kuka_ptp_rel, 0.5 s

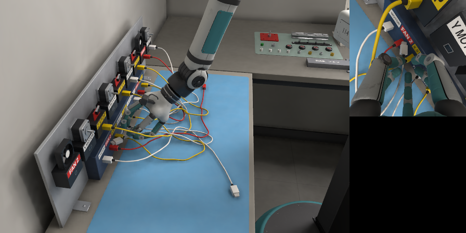R joints 13 68 93 -29 -32 120, 753 -90 68, 76 9 -64, -8 -97 -23, 29, tips 0 -22 146, 24 -6 147, 15 18 146, -11 18 147, -23 -7 146. Torso joints 896. Camera 723 708 688, -10 -80 -59, -99 14 -1

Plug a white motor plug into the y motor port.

PTP_REL {A1 0.12, A2 0.67, A3 -0.01, A4 0.33, A5 -0.60, A6 -0.53}
GRIP(12.3)
SET_thumb({thumb_x 0.0, thumb_y 7.7, thumb_z 0.0})
SET_index({index_x -8.3, index_y 1.4, index_z 0.1})
SET_middle({middle_x -5.3, middle_y -5.0, middle_z 0.2})
SET_ring({ring_x 4.6, ring_y -7.5, ring_z 0.3})
SET_little({little_x 7.8, little_y 2.3, little_z 0.2})
